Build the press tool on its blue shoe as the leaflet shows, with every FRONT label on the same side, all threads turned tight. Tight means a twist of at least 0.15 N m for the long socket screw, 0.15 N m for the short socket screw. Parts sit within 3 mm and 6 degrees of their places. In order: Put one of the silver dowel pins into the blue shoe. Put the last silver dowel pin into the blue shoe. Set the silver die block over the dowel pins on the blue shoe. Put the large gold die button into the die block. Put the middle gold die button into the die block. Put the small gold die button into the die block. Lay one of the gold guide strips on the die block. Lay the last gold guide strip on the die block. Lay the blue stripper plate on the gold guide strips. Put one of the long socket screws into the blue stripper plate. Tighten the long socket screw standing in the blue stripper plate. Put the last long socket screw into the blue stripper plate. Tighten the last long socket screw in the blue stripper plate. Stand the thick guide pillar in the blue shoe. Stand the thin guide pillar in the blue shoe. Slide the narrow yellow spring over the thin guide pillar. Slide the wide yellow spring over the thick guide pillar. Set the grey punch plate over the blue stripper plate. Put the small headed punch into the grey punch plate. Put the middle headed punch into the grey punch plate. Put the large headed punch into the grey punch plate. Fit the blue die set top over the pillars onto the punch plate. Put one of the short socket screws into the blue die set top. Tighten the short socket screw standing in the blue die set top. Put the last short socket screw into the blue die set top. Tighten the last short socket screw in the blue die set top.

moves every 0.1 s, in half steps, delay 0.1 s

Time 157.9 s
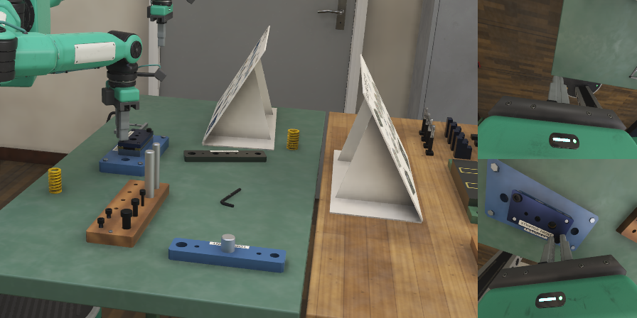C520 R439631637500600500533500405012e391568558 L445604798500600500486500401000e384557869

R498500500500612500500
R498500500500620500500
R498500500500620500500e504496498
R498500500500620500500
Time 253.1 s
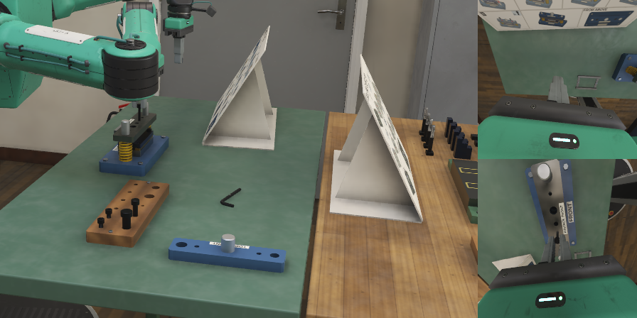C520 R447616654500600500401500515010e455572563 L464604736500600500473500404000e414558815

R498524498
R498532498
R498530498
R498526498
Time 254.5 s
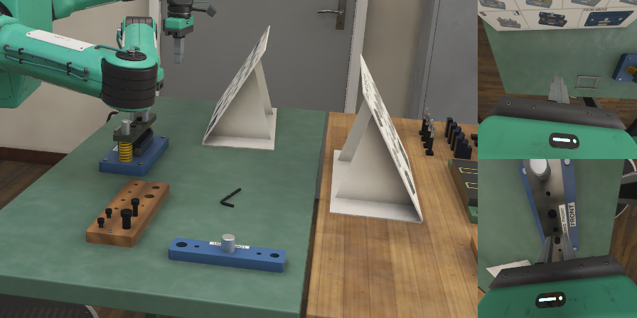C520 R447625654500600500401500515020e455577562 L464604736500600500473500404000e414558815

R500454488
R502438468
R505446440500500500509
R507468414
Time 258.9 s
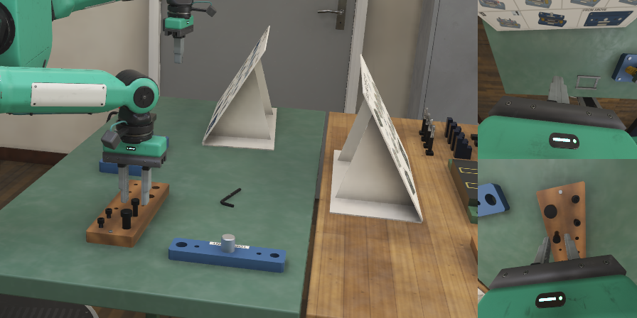C520 R460635551500600500401500516029e379569506 L464604736500600500473500404000e414558815

hold
R498498502498500500471
hold
R498498502500500500500
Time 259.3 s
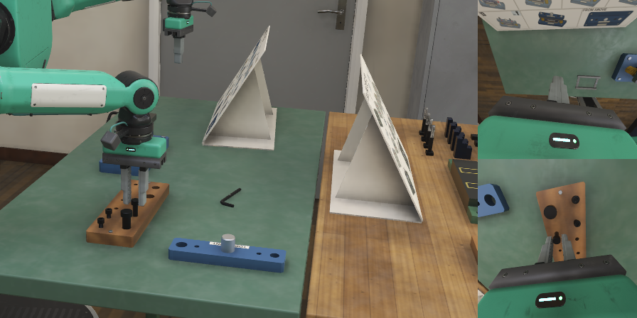C520 R460635551500600500401500516014e379569506 L464604736500600500473500404000e414558815

hold
R498498500
hold
hold
R498478502
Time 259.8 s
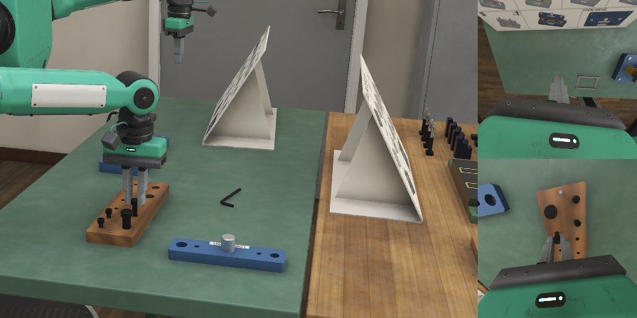C520 R460636551500600500401500516014e379569506 L464604736500600500473500404000e414558815

R496458504
R494434514
R492426532
R491434564
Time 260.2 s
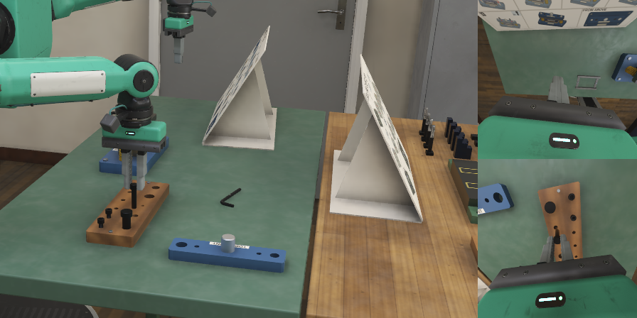C520 R459624554500600500401500516014e379568506 L464604736500600500473500404000e414558815

R487454592e554502509
R485468604e566502513
R483472608e574498517
R483472608e582502525
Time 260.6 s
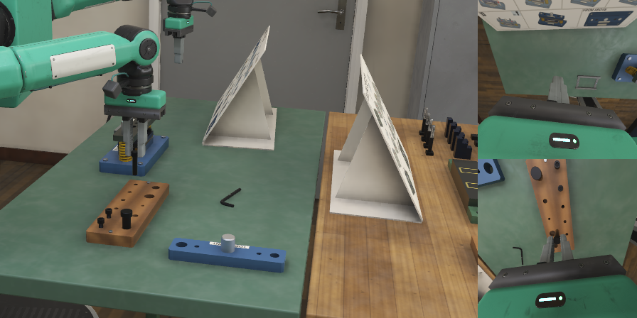C520 R456616574500600500401500516014e391569509 L464604736500600500473500404000e414558815

R483472608
R483474610
R483474608
R483474608
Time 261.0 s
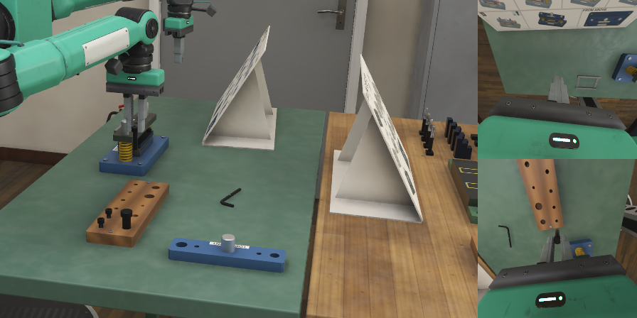C520 R453611597500600500401500516014e411569516 L464604736500600500473500404000e414558815

R483474608e601488561
R483474610
R483474608
R483474608
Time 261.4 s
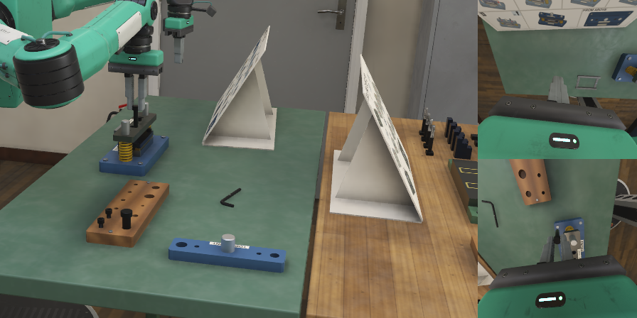C520 R450605621500600500401500516014e432566531 L464604736500600500473500404000e414558815

R485474608
R483484606e579480597
R483500600
R487526574
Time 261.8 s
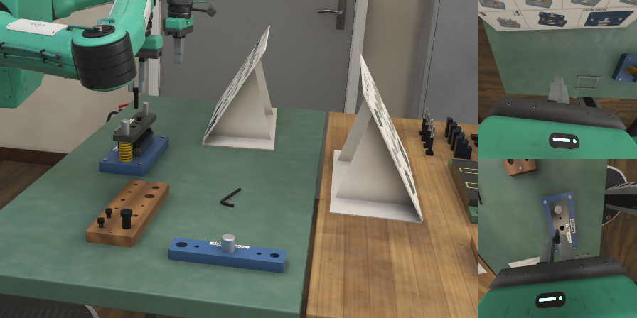C520 R447602643500600500401500516014e449563552 L464604736500600500473500404000e414558815

R492548544
R496550518
R498536502
R498518498
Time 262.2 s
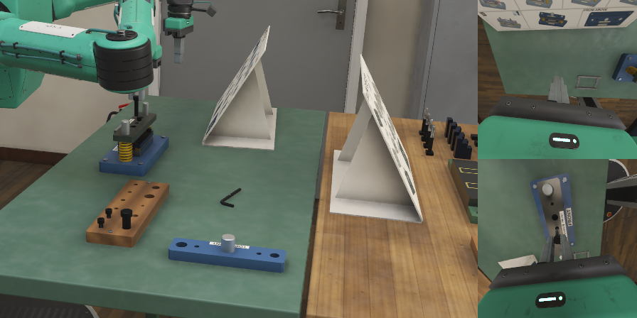C520 R446612649499600500401499516014e453568558 L464604736500600500473500404000e414558815

hold
hold
hold
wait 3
R498500496
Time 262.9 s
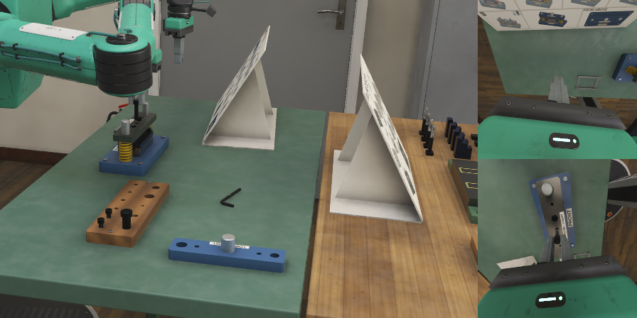C520 R446613649500600500401500516014e453569558 L464604736500600500473500404000e414558815

hold
hold
R498498498
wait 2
R498506500
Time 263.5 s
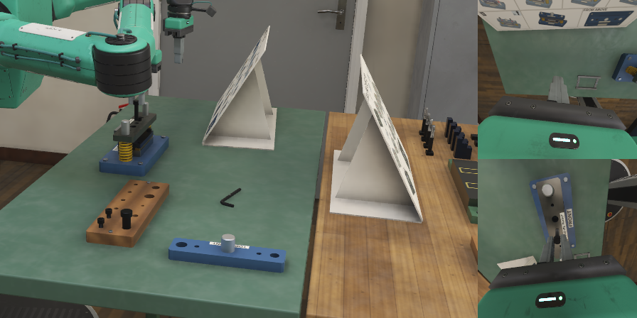C520 R446613649500600500401500516014e453569557 L464604736500600500473500404000e414558815

R498512500502498500500
R498514500
R500512498
hold
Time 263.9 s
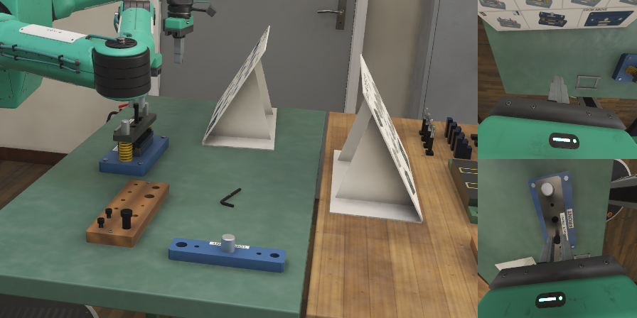C520 R446616649499600501401499515014e452571557 L464604736500600500473500404000e414558815

R498502498
hold
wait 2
R498512498
R498524498
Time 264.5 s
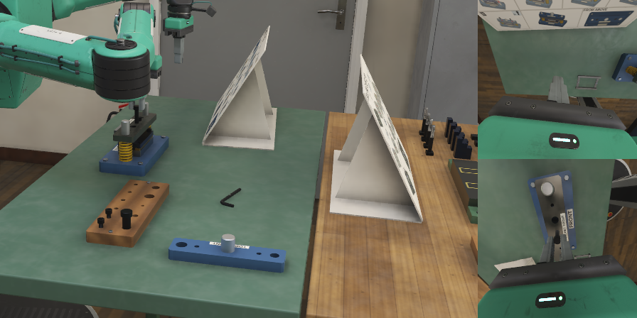C520 R446616649499600501401499515014e452572557 L464604736500600500473500404000e414558815

R498532498
R498530498
R498526498
R498518498
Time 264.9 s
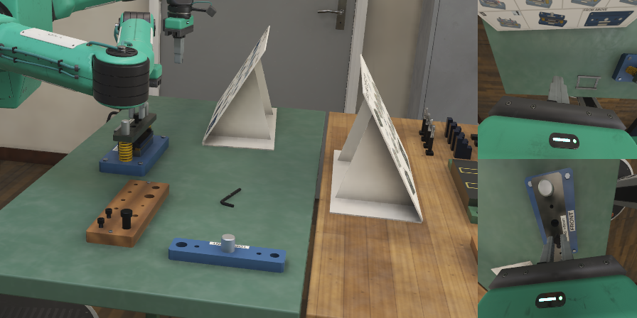C520 R446623649499600501401499515014e452575556 L464604736500600500473500404000e414558815

R498510498
R498502498
hold
hold
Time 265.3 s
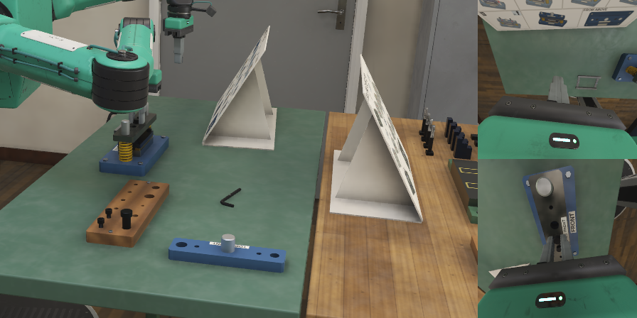C520 R446625649500600501401499515014e452576556 L464604736500600500473500404000e414558815

R498500498500500500510
hold
hold
hold
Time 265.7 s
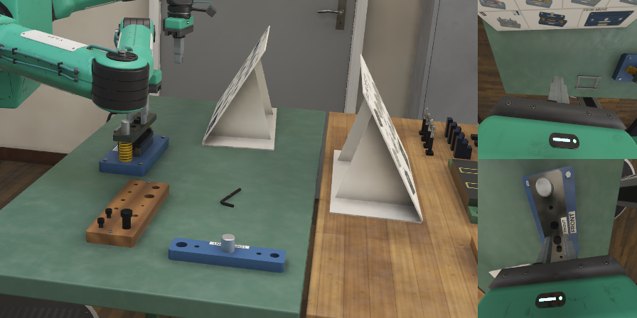C520 R446625649499600501401499515024e452576556 L464604736500600500473500404000e414558815

R498488498
R498470498
R500452486
R500438462
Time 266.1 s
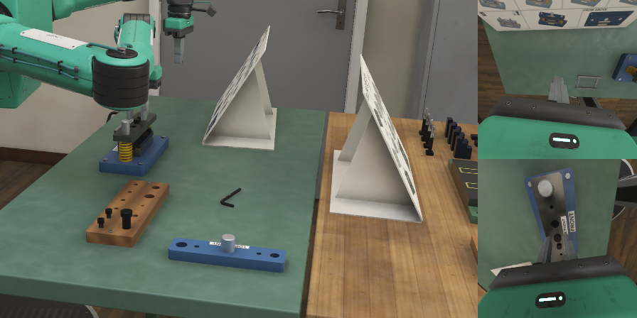C520 R447620648499600501401499515024e451573555 L464604736500600500473500404000e414558815

R503448432500500500511
R507472406e437484409
R509492390e419492399
R509498386
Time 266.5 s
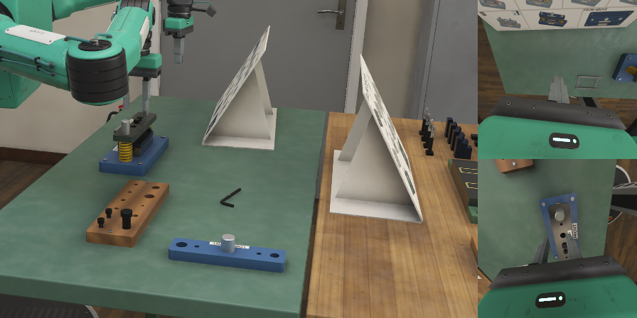C520 R448613630500600502401499515035e439569538 L464604736500600500473500404000e414558815

R509498390
R509498392
R509498390
R509500390
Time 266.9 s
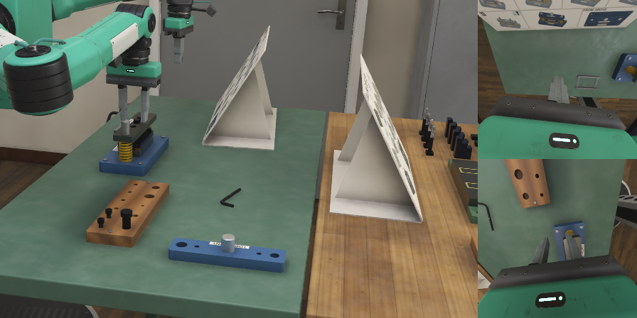C520 R451612607500600502401499515035e418570520 L464604736500600500473500404000e414558815

R509500390
R509498392e404492457
R509498392e410488465
R509498392
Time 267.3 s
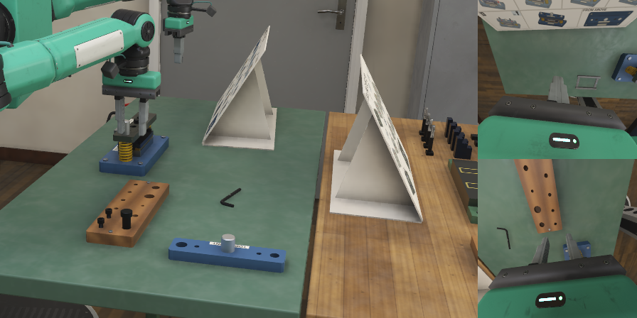C520 R453613583499600502401499515035e396568510 L464604736500600500473500404000e414558815

R509498392
R511498390
R511498390
R509498392
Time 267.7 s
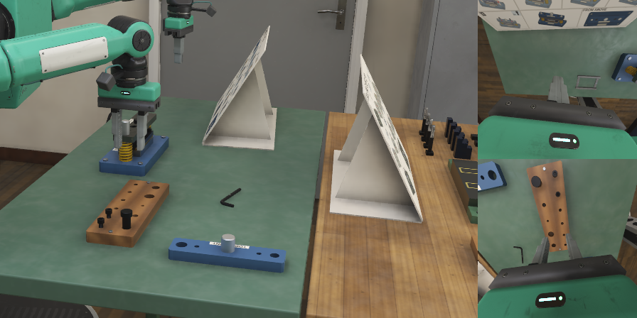C520 R455613560499600502401499515035e380567506 L464604736500600500473500404000e414558815

R509506396
R509522402496502500500
R507540422
R503558452
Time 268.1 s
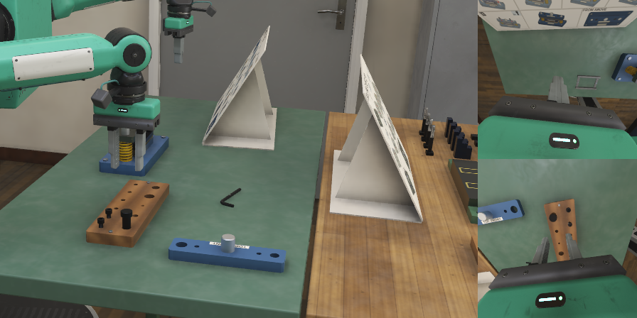C520 R458617539499600500401499516035e372566505 L464604736500600500473500404000e414558815

R500558478
R498544494
R498524500
R498508502
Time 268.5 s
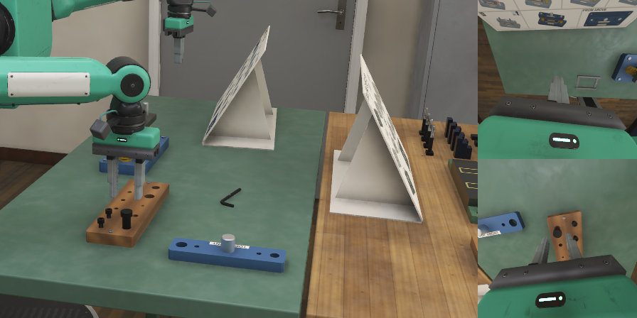C520 R458627536499600500401499516035e371567505 L464604736500600500473500404000e414558815

hold
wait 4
R498498502
R498498504
hold
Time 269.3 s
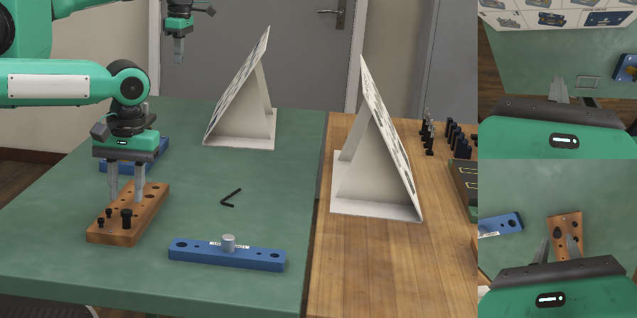C520 R458627537500600500401500516035e371567505 L464604736500600500473500404000e414558815

hold
hold
R498508502
R498520504502498498500
R498526504
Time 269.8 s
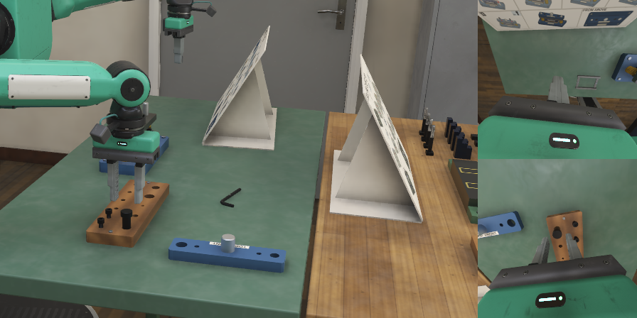C520 R458630537500600500401500515035e371567505 L464604736500600500473500404000e414558815

R498526502
R498522502
R498516502
R498508500
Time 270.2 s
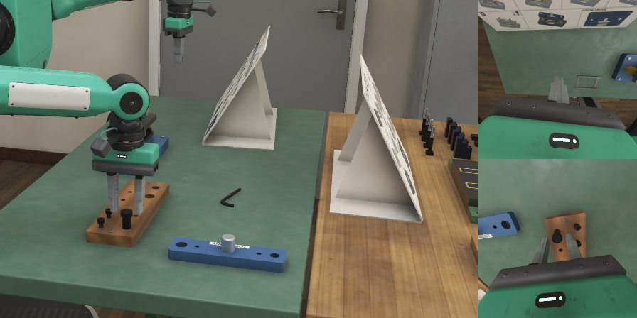C520 R458635537500600501401500515035e371567505 L464604736500600500473500404000e414558815

R498502500
hold
R498498502498500500465
hold
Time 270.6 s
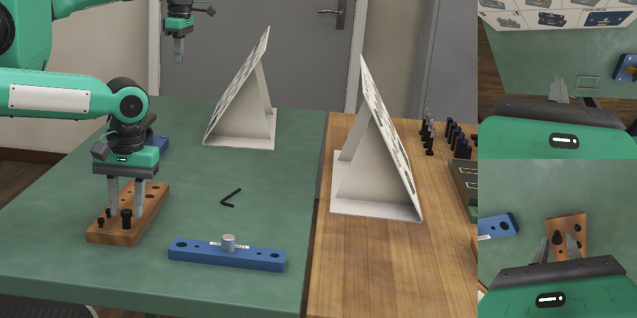C520 R458635537500600500401500515035e371567505 L464604736500600500473500404000e414558815

R498498502500500500500
hold
hold
hold
R498480500
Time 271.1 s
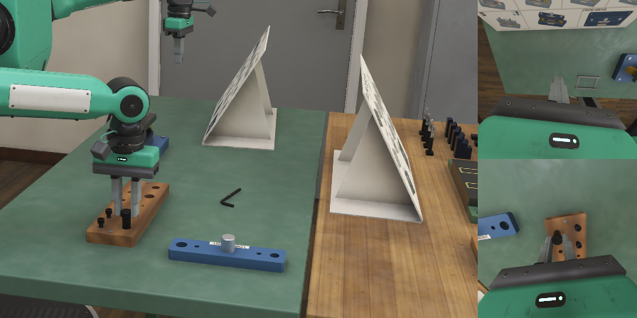C520 R458635537500600500401500515021e371567505 L464604736500600500473500404000e414558815

R498458502
R496436514
R494424530
R491432560
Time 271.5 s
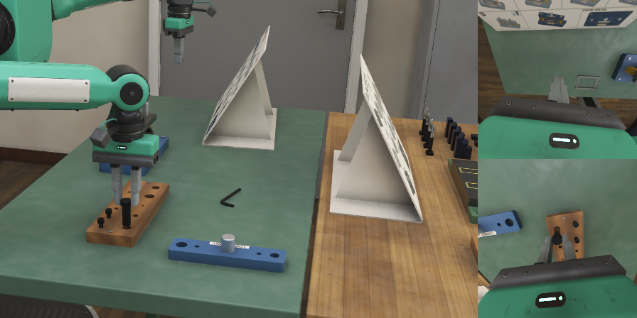C520 R457626539500600500401500515021e371566505 L464604736500600500473500404000e414558815

R487450588
R485464602
R485470606
R485472608e568502509
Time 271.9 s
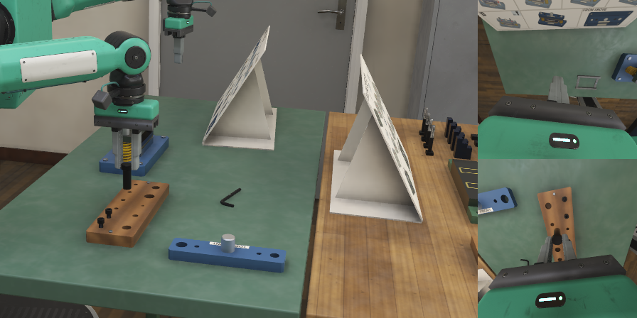C520 R455616557500600500401500515021e379568506 L464604736500600500473500404000e414558815

R485472608e576498513
R487472606e582496517
R485472606
R485470606
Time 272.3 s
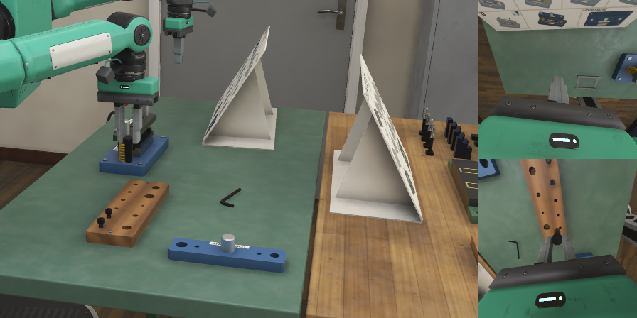C520 R453611579500600500401500515021e396567510 L464604736500600500473500404000e414558815

R485472606
R485472604
R485472606e603488557
R487472606e603480565
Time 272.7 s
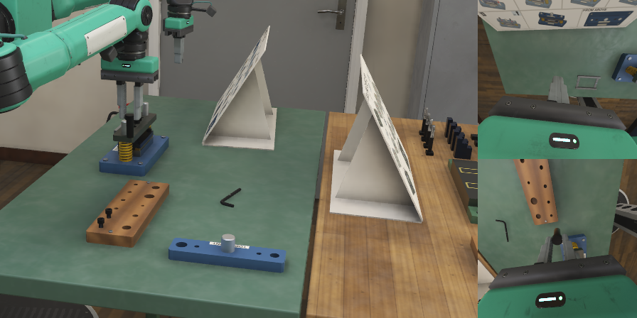C520 R450605602500600500401500515021e417566520 L464604736500600500473500404000e414558815

R485472606
R485472606
R485476606
R485498600
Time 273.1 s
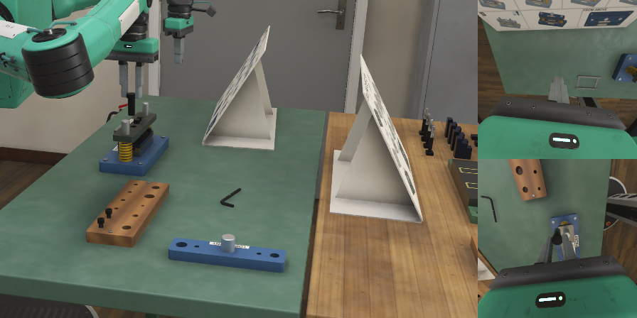C520 R447599624500600500401500515021e438562537 L464604736500600500473500404000e414558815

R487524590
R491548562e543520558
R494558534e522528530
R496552510502502500500e506530510
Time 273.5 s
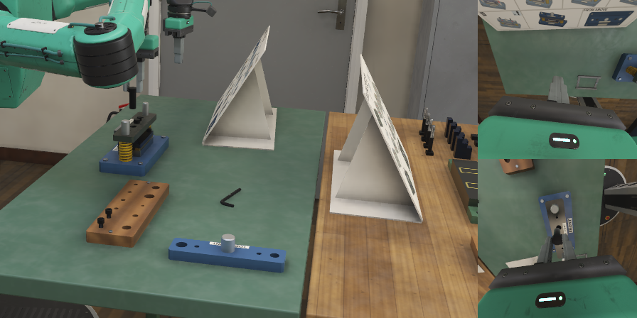C520 R445606641500600500401500515021e448565550 L464604736500600500473500404000e414558815

R498536500e500518500
R498518498500500500500e498508496
Re500504500
hold
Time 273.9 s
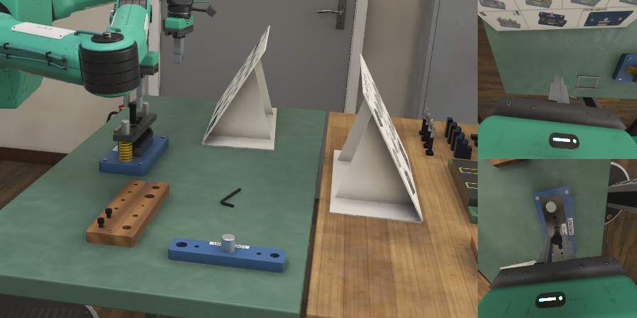C520 R445613642499600500401499516021e448567550 L464604736500600500473500404000e414558815

hold
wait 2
R498498498
R498498496
hold
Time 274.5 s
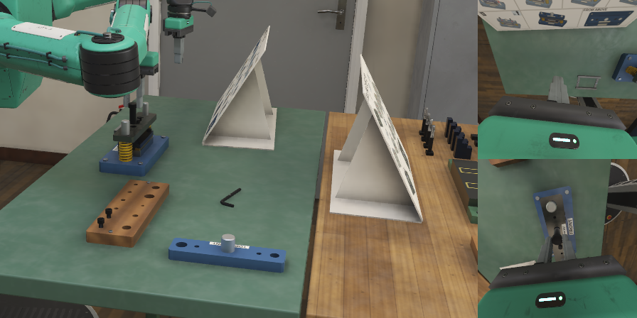C520 R445613642499600500401499515021e448567550 L464604736500600500473500404000e414558815

hold
hold
R498506500
R498512500
R498514500
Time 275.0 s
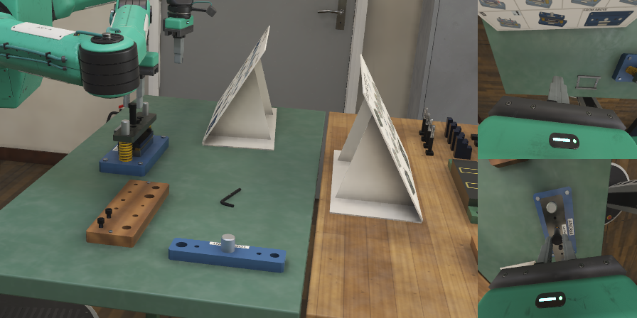C520 R445614642499600500401499515021e448568550 L464604736500600500473500404000e414558815

R498512498
R498508498
hold
R498498496500500500500
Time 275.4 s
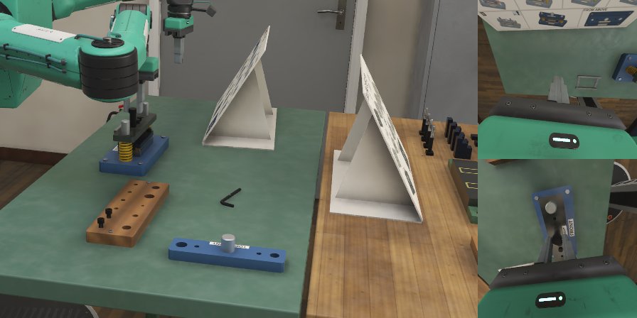C520 R445616642499600501401499515021e448569549 L464604736500600500473500404000e414558815

hold
hold
R498498498
R498500498
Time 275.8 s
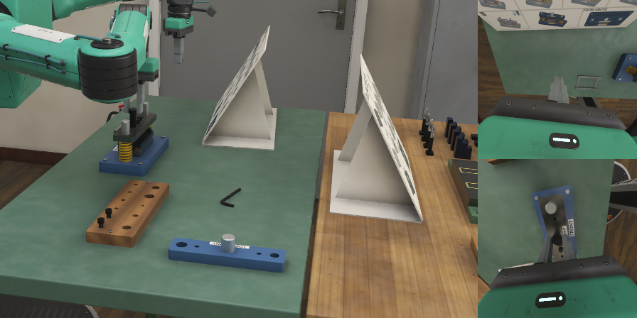C520 R445616642499600501401499515021e448570549 L464604736500600500473500404000e414558815

R498510498
R498524498
R498532498
R498532498
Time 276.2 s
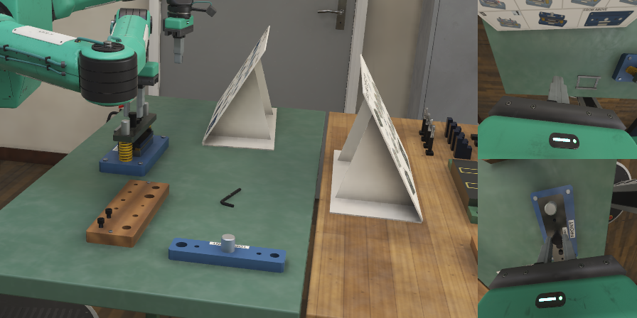C520 R445621642499600501401499515021e447572549 L464604736500600500473500404000e414558815

R498524498
R498518496
hold
R498502496
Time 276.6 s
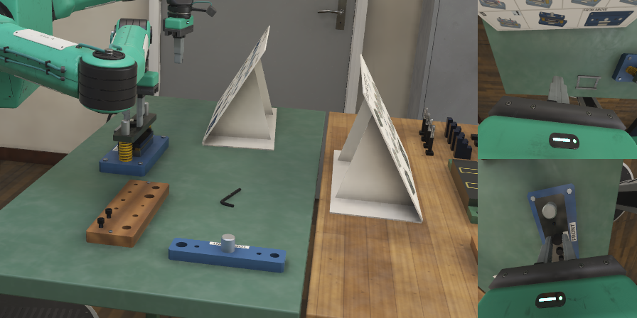C520 R445625642499600501401499515021e447575549 L464604736500600500473500404000e414558815

hold
hold
R498500498500500500510
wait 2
R498500498
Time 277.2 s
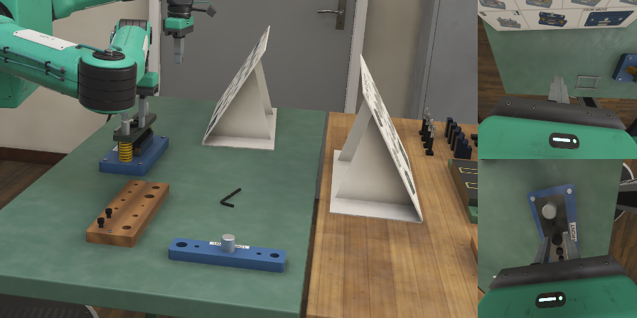C520 R445625642499600501401499515031e447575549 L464604736500600500473500404000e414558815

R498488498
R498470498
R506450482500506498500
R518440456500516500500
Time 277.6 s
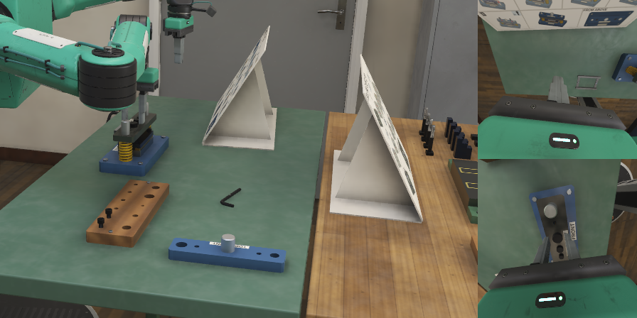C520 R446619640500600501401500517031e446572548 L464604736500600500473500404000e414558815

R535450424500528500534
R547476398500538500500
R553496385500542500500e417492415
R555502381498542500500
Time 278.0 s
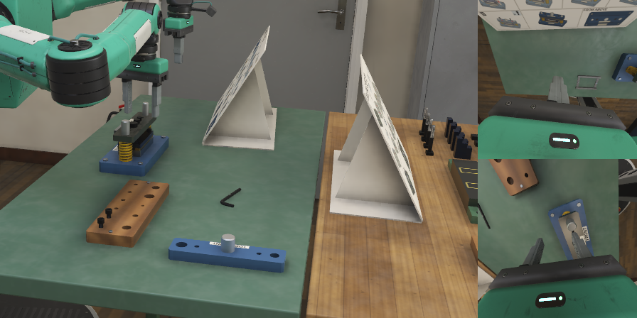C520 R455613621500600501409499541065e432568531 L464604736500600500473500404000e414558815

R555500383498542500500
R557500383500544500500
R557502383500544500500
R555502383498544500500
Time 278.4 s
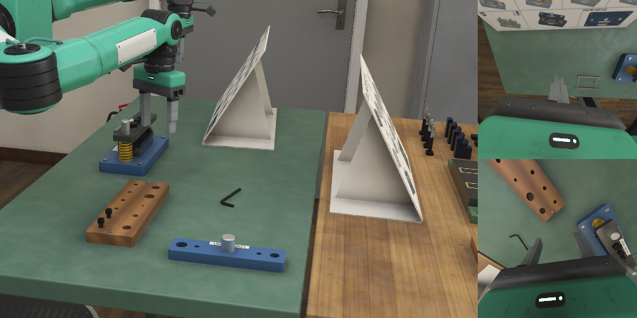C520 R468614596499600501426499568065e416569519 L464604736500600500473500404000e414558815

R555502383498544500500e452494473
R557502383498544498500
R557500383498542498500
R557502385498542500500
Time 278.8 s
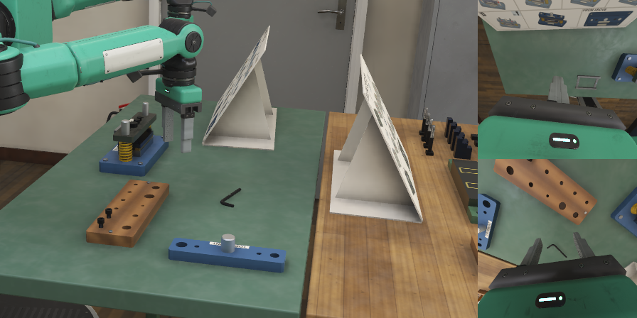C520 R480615570499600500452499587065e407568514 L464604736500600500473500404000e414558815

R557502385498544500500
R557502385498544498500
R557500385498544498500
R557500385498544498500
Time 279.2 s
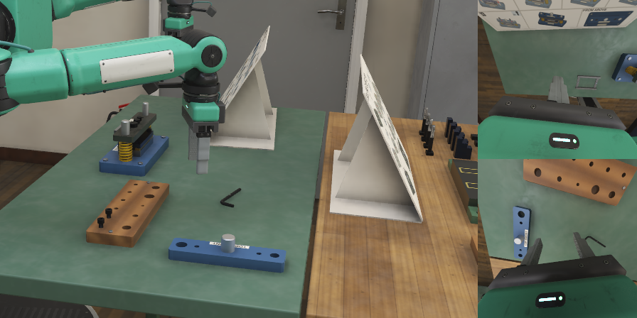C520 R492615545499600500482500598065e406569514 L464604736500600500473500404000e414558815

R557506389498542498500e530496512
R555520395498540498500
R545538416498532498500
R529558448498520500500
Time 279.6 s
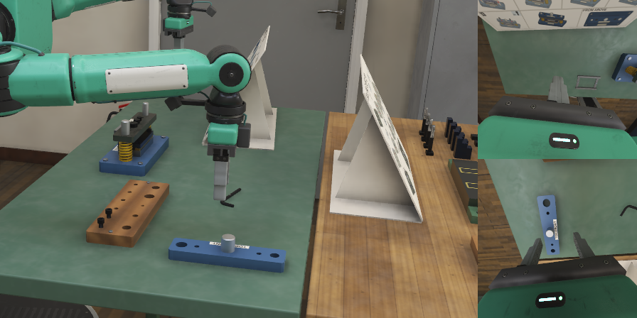C520 R503620523499600500511500599065e411569516 L464604736500600500473500404000e414558815

R514560476498510500500
R506548496
R500528504
R498512504
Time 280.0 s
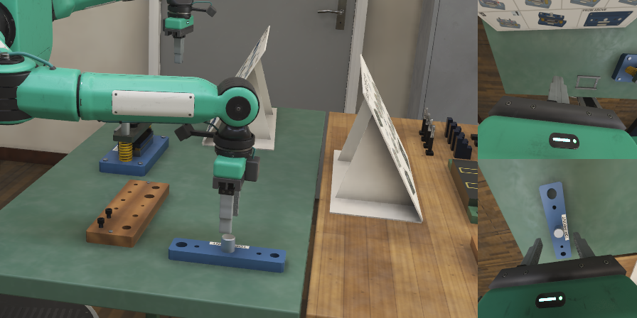C520 R505631519499600500515501599065e413572517 L464604736500600500473500404000e414558815

hold
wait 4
R498496502
R498496504
R498496504
